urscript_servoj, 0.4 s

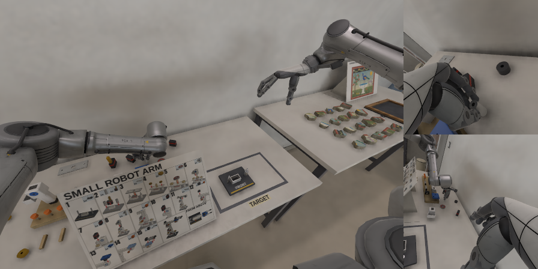R joints 67 85 -49 81 136 -78 -43, 619 -428 352, -10 25 -96, 49 85 17, 104, tips 9 -10 133, 25 112 135, 6 113 135, -11 113 131. L joints 78 35 -98 93 61 -96 150, 679 175 47, 1 4 -100, -34 -94 -4, 9, tips 16 -36 134, 26 -64 135, 7 -59 134, -11 -43 71. Torso joints 671. Base. Camera 139 -19 637, 74 -15 -66, -20 -98 0
servoj([1.1674, 1.4756, -0.8563, 1.4208, 2.3802, -1.3566, -0.7434]) # right
rq_move(0) # right
set_thumb([0.009, -0.010, 0.133]) # right
set_index([0.025, 0.112, 0.135]) # right
set_middle([0.006, 0.113, 0.135]) # right
set_ring([-0.011, 0.113, 0.131]) # right
servoj([1.3680, 0.6145, -1.7124, 1.6302, 1.0679, -1.6765, 2.6237]) # left
rq_move(232) # left
set_thumb([0.016, -0.036, 0.134]) # left
set_index([0.026, -0.064, 0.135]) # left
set_middle([0.007, -0.059, 0.134]) # left
set_ring([-0.011, -0.043, 0.071]) # left
set_torso([0.671])
set_base([0.000, 0.000, 0.0000])

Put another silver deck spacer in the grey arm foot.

set_middle([0.007, 0.113, 0.135]) # right
servoj([1.3986, 0.6414, -1.6814, 1.6677, 1.0968, -1.7146, 2.6121]) # left
rq_move(255) # left
set_thumb([0.017, -0.042, 0.132]) # left
set_index([0.025, -0.059, 0.134]) # left
set_middle([0.007, -0.058, 0.134]) # left
set_ring([-0.011, -0.044, 0.065]) # left
set_base([0.000, 0.000, 0.0002])
